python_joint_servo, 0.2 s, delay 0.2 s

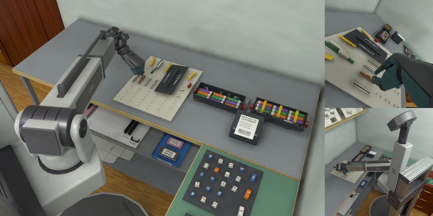R joints -46 79 179 -34 -93 114, 563 373 67, 1 1 -100, 42 -91 0, 0, tips 21 41 122, 21 63 123, 6 36 87, -9 31 79, -18 32 70. Torso joints 692. Base. Camera -8 -618 1030, 40 55 -73, 80 -60 -2
arm.servo_j([-0.800, 1.381, 0.179, -0.601, -1.620, 1.981])
arm.gripper.move(0.000)
arm.move_thumb(0.021, 0.041, 0.122)
arm.move_index(0.021, 0.063, 0.123)
arm.move_middle(0.006, 0.036, 0.087)
arm.move_ring(-0.009, 0.031, 0.079)
arm.move_little(-0.018, 0.032, 0.070)
torso.move(0.692)
base.move(0.000, 0.000, 0.000)

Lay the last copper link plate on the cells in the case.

arm.servo_j([-0.791, 1.350, 0.194, -0.596, -1.597, 1.984])
arm.move_middle(0.006, 0.037, 0.086)
arm.move_ring(-0.009, 0.032, 0.078)
arm.move_little(-0.017, 0.032, 0.070)
